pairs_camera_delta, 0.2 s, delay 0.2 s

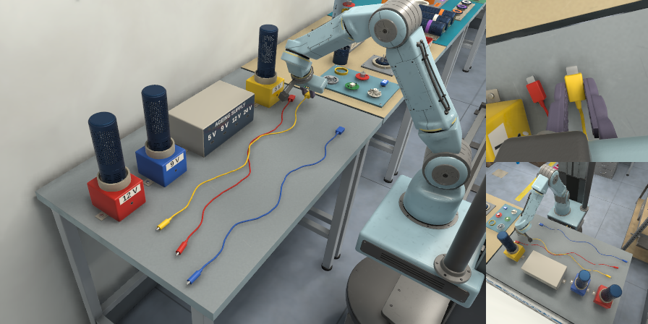R 211 -234 1462, 26 45 86, 82 37 -44, 19. Camera 773, 3 -78 -63

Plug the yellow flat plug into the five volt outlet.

position x=-32 y=-7 z=-64 rotation rx=+0.4 ry=-10.6 rz=-8.4 grip=-18
